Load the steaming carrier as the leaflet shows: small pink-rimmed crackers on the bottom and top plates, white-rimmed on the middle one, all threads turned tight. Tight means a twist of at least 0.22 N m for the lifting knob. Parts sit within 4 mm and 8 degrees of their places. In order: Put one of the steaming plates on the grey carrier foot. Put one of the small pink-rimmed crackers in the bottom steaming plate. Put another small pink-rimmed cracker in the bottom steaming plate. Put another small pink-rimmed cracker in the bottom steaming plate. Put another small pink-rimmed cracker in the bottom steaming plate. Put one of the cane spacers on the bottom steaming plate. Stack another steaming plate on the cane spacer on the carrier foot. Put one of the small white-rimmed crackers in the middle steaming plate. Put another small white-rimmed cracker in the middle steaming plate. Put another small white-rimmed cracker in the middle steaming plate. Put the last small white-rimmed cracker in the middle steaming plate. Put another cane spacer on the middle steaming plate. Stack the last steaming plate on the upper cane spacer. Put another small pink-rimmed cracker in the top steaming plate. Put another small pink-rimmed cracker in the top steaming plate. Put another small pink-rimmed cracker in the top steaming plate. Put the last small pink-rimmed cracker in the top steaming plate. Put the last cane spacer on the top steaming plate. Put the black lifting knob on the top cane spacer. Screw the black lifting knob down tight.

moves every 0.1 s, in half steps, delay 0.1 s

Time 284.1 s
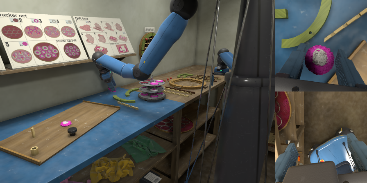C517 R647598590500600500591500458094e651555512 L461589562536588530510528405055e504550498

L562472560504476472500
L569474556502476470500
L575476555500480470500
L581476553498482468500
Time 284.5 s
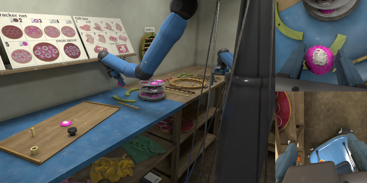C517 R647598591500600500591500458094e651555512 L476583574548579538532524409055e507551501

L585478549494484468500
L591482544490488467500
L592484538488490469500
L580488527490494473500
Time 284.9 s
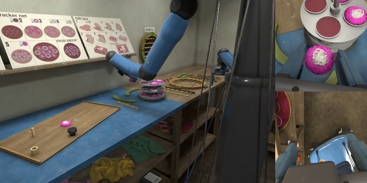C517 R647598591500600500591500458094e651555512 L496579584562569538546508411055e513552504

L563492518491498479500
L536496508495500490500
hold
hold
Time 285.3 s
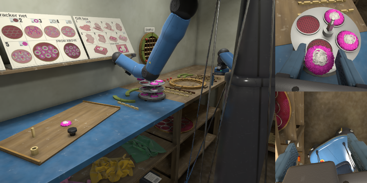C517 R647598591500600500591500458094e651555512 L504578587568564536547500412055e515553505

hold
hold
L514508507
L529516516
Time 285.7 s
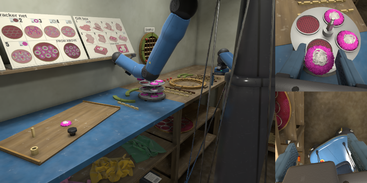C517 R647598590500600501591500458094e651555512 L505579587568564536547500412055e516553505

L531522518
L525524514500498500500
L514524507
L504518500500500500509
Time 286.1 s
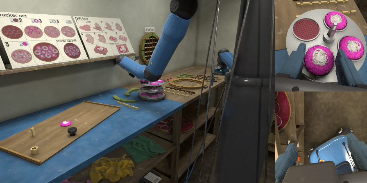C517 R647598591500600500591500458094e651555512 L511584590567564536548500412055e519554505

L500510498
hold
L500500500
hold
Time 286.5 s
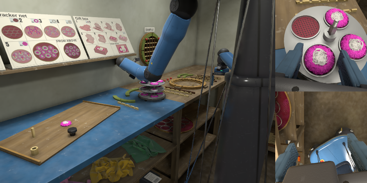C517 R647598591500600501591500458094e651555512 L511586590568564536547500412064e519554505

L500498500
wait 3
L484478493502500502500
L465462486504500504500
L435474480511504513500
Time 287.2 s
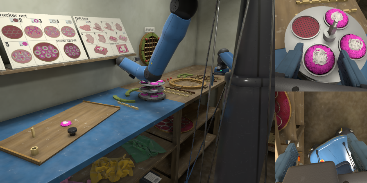C517 R647598591500600500591500458094e651555512 L509584590567564536547501412064e518554505

L411498474519506523500
L404510472520508529500
L404516470520510531500
L406518466518510531500
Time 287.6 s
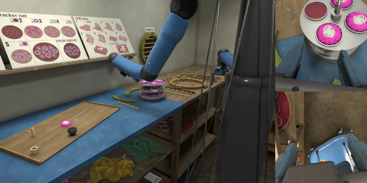C517 R647598590500600501591500458094e651555512 L489582584557570543541521411064e511552502

L406518460516510531500
L409518454514512533500
L409520450512512533509
L411520446508512533500
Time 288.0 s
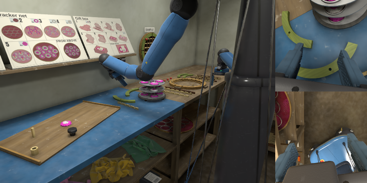C517 R647598591500600500591500458094e651555512 L469586575543577548526540412064e506551498

L411520442506514534500
L414520438506516534500
L418520435504518532500
L420518429502518532500
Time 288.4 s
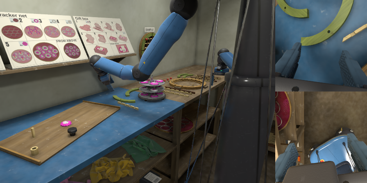C517 R647598591500600500591500458094e651555512 L449591562529583548504549413073e501550493

L423518423500518532500
L425518419496520532500
L429516417494520532500
L433516414494520530500
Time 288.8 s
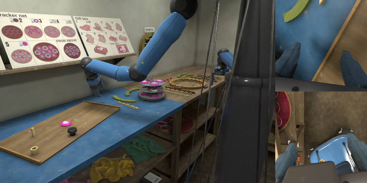C517 R647598590500600501591500458094e651555512 L434595547517588545483547414073e498550489

L438516410492522528500
L440514408490522527500
L444514404488524525500
L450516401487524523500
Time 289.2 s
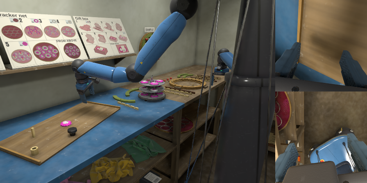C517 R647598590500600501591500458094e651555512 L418599525503593538457535417073e493548481

L452514399485524523500
L458512399483524521500
L462510397483526519500
L466510398483526517500
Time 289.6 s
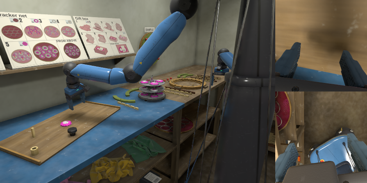C517 R647598590500600501591500458094e651555512 L409601506495596529439520423073e491548476

L472508400483524515500
L481506417483520511500
L488504439488514507500
L492502467494508504500
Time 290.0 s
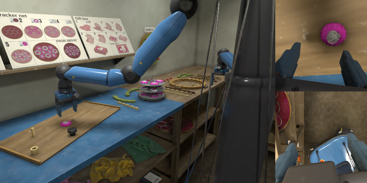C517 R647598590500600501591500458094e651555512 L403603483488598518424502435073e490547469

hold
hold
hold
L502500500
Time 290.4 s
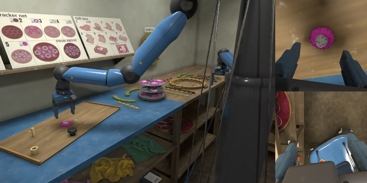C517 R647598590500600500591500458094e651555512 L402604480487598516422500437073e489547469

L500504500
L498526504
L496546508500500500497
L496550508
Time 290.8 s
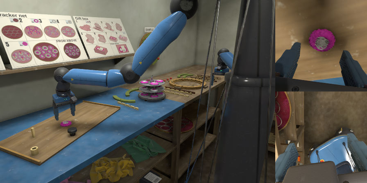C517 R647598590500600501591500458094e651555512 L402609481488598516423501437073e489546469

L496540506500500502500
L498522502
L500506500500500500497
hold
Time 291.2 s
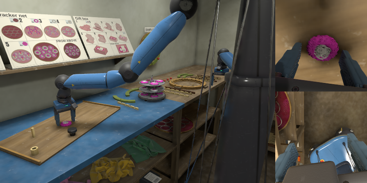C517 R647598591500600500591500458094e651555512 L401615482487598516423500437068e488545470

L500498500500500500497
L500500500
L500500500500500500497
hold
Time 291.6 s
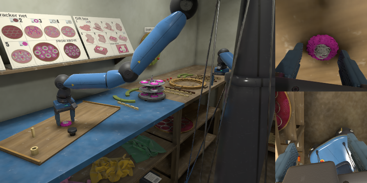C517 R647598590500600501591500458094e651555512 L401615482487598516423500437062e487545470

L502500498500500500497
hold
L500500500500500500497
hold
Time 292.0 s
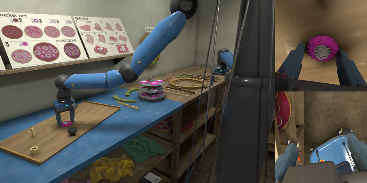C517 R647598590500600501591500458094e651555512 L401615482487598516423500437056e488545470

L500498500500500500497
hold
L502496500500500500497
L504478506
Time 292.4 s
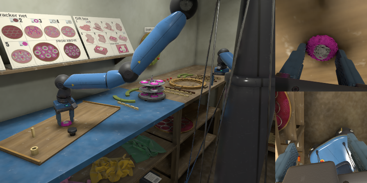C517 R647598590500600501591500458094e651555512 L401615482487598516423500437055e488545470

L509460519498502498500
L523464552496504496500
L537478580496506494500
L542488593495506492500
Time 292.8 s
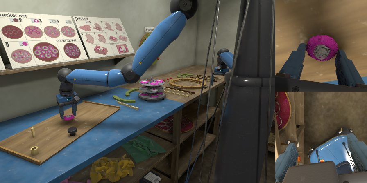C517 R647598590500600501591500458094e651555512 L406608492490598514421501439055e491548474

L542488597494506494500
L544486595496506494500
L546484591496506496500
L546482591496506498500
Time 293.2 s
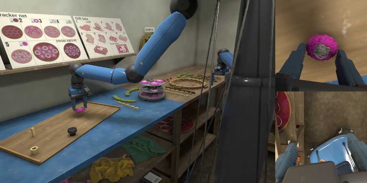C517 R647598591500600500591500458094e651555512 L416605513495599511418502442055e495549483

L548482591496504498500
L548480589496504498500
L551480587496506500500
L553480587498504502500
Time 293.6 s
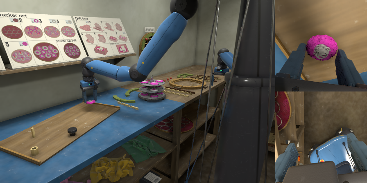C517 R647598591500600500591500458094e651555512 L427601533496600507416500446055e500550492

L557478586498504502500
L557476582
L559476580500502502500
L561474580500504504500
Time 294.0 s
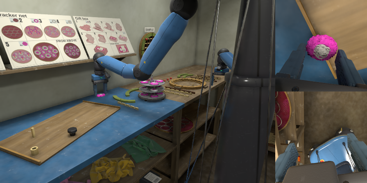C517 R647598591500600500591500458094e651555512 L438596549494600506415498447055e504550498

L565476578
L567474576502502502500
L569474575504502504500
L574474571
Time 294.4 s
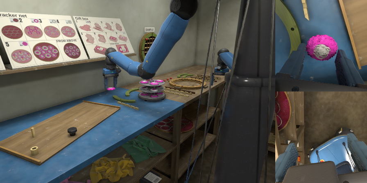C517 R647598591500600500591500458094e651555512 L452591566492599507414496449055e510550505

L576476567504502502500
L576474567504504502500
L578476563504504502500
L582476561506502502500
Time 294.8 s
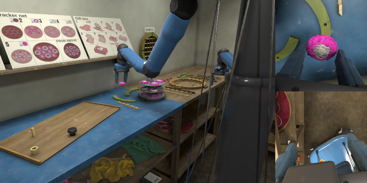C517 R647598591500600500591500458094e651555512 L472585583489599510413495451055e518550512

L585478557
L587478554506502500500
L589480552506502500500
L593484546506502498500
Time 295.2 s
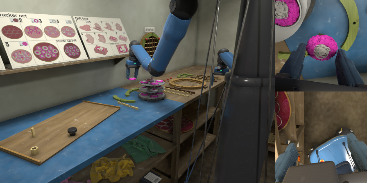C517 R647598591500600500591500458094e651555512 L491580595488598513413496451055e526549517

L595484544506502498500
L596488538504502498500
L592490534504502498500
L577494525
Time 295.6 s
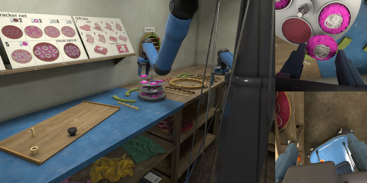C517 R647598591500600500591500458094e651555512 L512578603489598517412498452055e534549521

L559496516502500498500
L532498508
hold
L500500500
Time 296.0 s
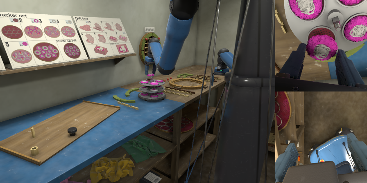C517 R647598591500600500591500458094e651555512 L520577606490598518412499452055e538548521

hold
L500502500
L498516504
L496530506
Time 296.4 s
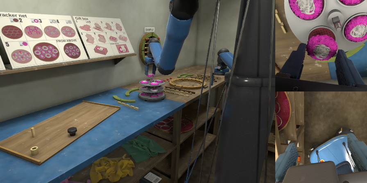C517 R647598590500600501591500458094e651555512 L520579606490598518412500452055e538548521

L496536506
L496536506502502500500
L498528504
L500518500500500500509
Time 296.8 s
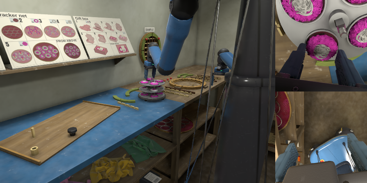C517 R647598591500600500591500458094e651555512 L519587607490598518412500453055e537549520

L500508500
hold
hold
hold
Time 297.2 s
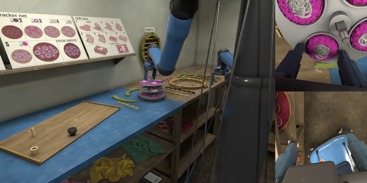C517 R647598591500600500591500458094e651555512 L519588607490598518412500453064e537549520

hold
L496472494
L485452487500500502500
L447460477498502506500
L410484466493504512500
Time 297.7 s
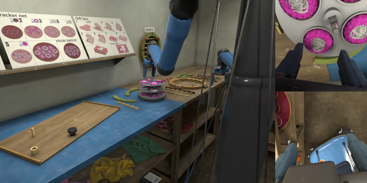C517 R647598591500600500591500458094e651555512 L514581605488598518412498453064e536549520

L394498461491504513500
L394506457491502513500
L399510454491502513500
L401510452489504513500
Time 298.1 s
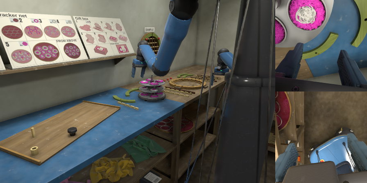C517 R647598591500600500591500458094e651555512 L491582596479597512411486456064e529550517

L403510448489504511500
L403512444489504511500
L406516438487506511500
L410516434485506511500
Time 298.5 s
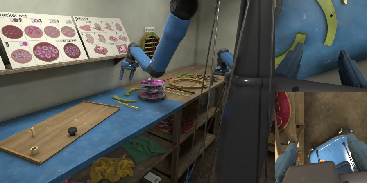C517 R647598591500600501591500458094e651555512 L472584585472596505411476460064e524550514

L412514432485504511500
L414514430485504509500
L416514427485506509500
L421514423483506509497
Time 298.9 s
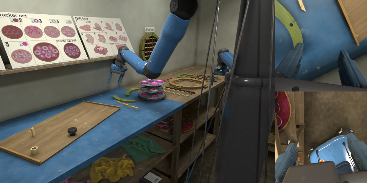C517 R647598591500600500591500458094e651555512 L450588568465593495412465468064e517552508

L425516419484506507500
L427516417482508505500
L429514413482508505500
L433514412482508505497
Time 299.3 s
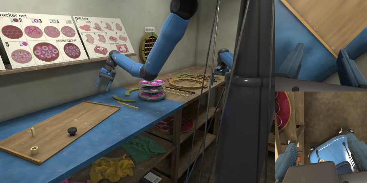C517 R647598590500600501591500458094e651555512 L435591553461591486412459477061e513552504

L438516410480508505500
L440514408480508503497
L444514404480508503500
L446514402480508501497
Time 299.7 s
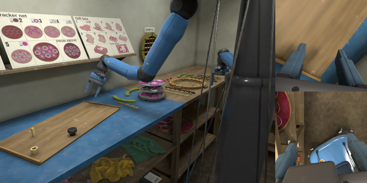C517 R647598591500600500591500458094e651555512 L421595532457587476412454489055e509553498

L450514401480508499500
L454512399478508499500
L460512397478510499500
L462514397478510497500
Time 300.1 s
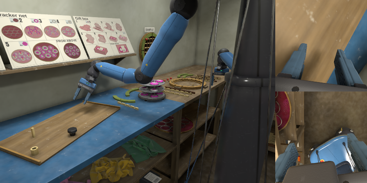C517 R647598591500600500591500458094e651555512 L409598508456582464411455505052e505554490

L466512396478510497500
L469510394476510494497
L473512392476512493497
L475510392476512493500
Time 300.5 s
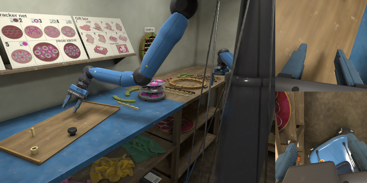C517 R647598590500600500591500458094e651555512 L402601484456577454410461520052e503554484

L481510391476510493500
L485508391477510491500
L487506391477512489500
L489504389477512489500
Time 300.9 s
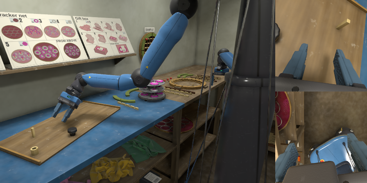C517 R647598590500600500591500458094e651555512 L398603460458571444410472533049e501554477

L491504389477512487500
L495502389477512487500
L499500392479512487500
L501498396479512485500
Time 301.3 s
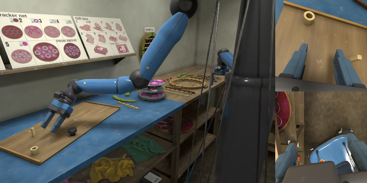C517 R647598590500600501591500458094e651555512 L397604439459566437411486544049e500554471

L502496412481512487500
L502496434487508491500
L502498464492504496500
hold
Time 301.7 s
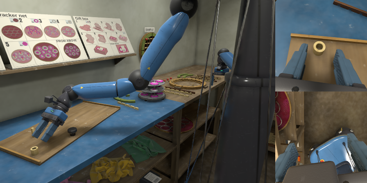C517 R647598590500600501591500458094e651555512 L397604421460562433414500551049e499554465

hold
hold
L491518485
L482536469500500500487
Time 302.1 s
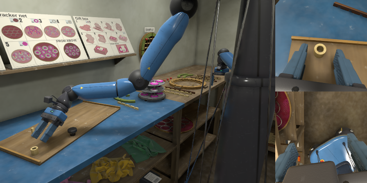C517 R647598591500600500591500458094e651555512 L396605420460561432414500551049e498553464

L482538469
L487532479
L495520490
hold
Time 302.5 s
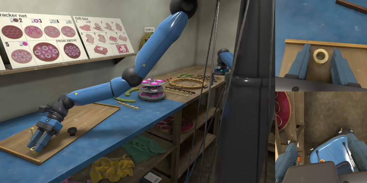C517 R647598590500600501591500458094e651555512 L393612415460561432414500551036e491548462

hold
L502498500500500500486
hold
L500500500
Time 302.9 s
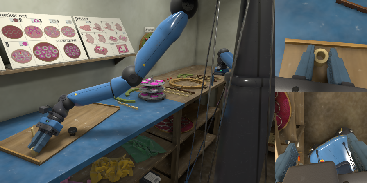C517 R647598591500600500591500458094e651555512 L393612415460561432414500551027e492548462

hold
L500496502
L499480512
L500464528500502498500
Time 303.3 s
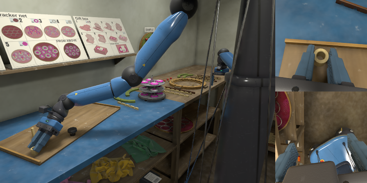C517 R647598590500600501591500458094e651555512 L393611415460561432414500551026e492548462

L504470562498506494500
L504486594498510494500
L505494609496512494500
L507494611496514494500
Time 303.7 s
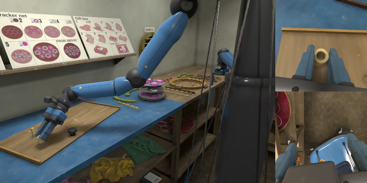C517 R647598590500600501591500458094e651555512 L394606434458562434418505557026e497552470

L509494611496514494500
L511490609496512494500
L515488607496512496500
L517488607498514498500
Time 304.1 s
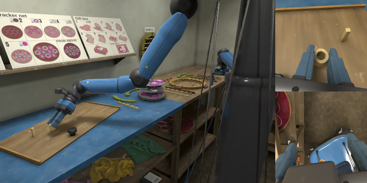C517 R647598590500600501591500458094e651555512 L397604458454562437424510565026e501554478

L519486607498514498500
L523484608496514498500
L527482606496514498500
L530480604498514500500
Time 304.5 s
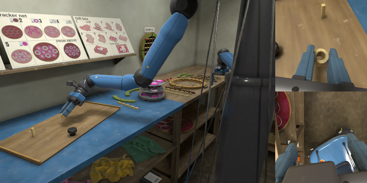C517 R647598591500600500591500458094e651555512 L402600482448561441432513572026e506555485

L532480602498514500500
L534478600498514502500
L538476601500514502500
L544476599500514502500
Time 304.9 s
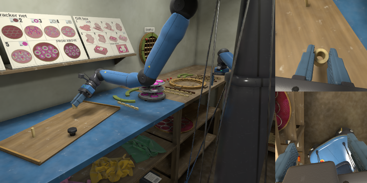C517 R647598590500600500591500458094e651555512 L410596505441560446440513579026e511556492

L546476597500514502500
L550476595500516502500
L554474594500516502500
L556474590500514502500
